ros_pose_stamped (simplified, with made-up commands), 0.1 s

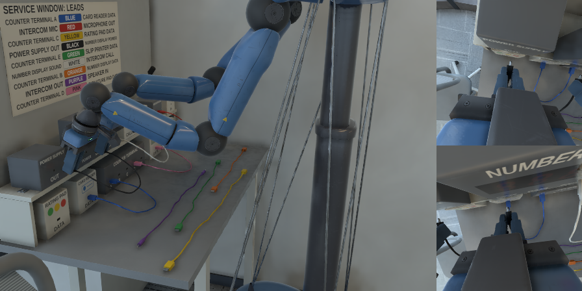R 571 235 208, 41 -3 -91, -5 -100 1, 12. L 580 394 207, 42 -2 -91, -4 -100 0, 12. Base. Camera -78 1392 655, 22 -92 -32, -97 -24 1
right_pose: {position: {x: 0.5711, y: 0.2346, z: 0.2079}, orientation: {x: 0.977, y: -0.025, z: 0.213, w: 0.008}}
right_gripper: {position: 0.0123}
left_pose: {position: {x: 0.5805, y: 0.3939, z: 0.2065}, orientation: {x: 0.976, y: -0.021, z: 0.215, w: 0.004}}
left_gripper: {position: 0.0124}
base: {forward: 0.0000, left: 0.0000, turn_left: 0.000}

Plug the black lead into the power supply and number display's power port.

right_pose: {position: {x: 0.5835, y: 0.2340, z: 0.2029}, orientation: {x: 0.976, y: -0.025, z: 0.214, w: 0.006}}
right_gripper: {position: 0.0000}
left_pose: {position: {x: 0.5923, y: 0.3929, z: 0.2024}, orientation: {x: 0.976, y: -0.021, z: 0.218, w: 0.003}}
left_gripper: {position: 0.0000}
base: {forward: 0.0002, left: 0.0000, turn_left: 0.000}
